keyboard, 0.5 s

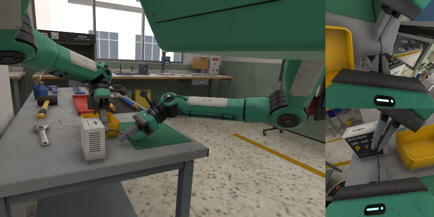R -126 270 676, -79 50 -37, -42 2 91, 1. L -179 235 655, 25 82 -52, 35 -58 -74, 7. Base. Camera 296, 1 23 97, 100 -5 0

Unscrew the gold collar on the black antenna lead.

R> x1 L> r1 s5 i28 j14 x7
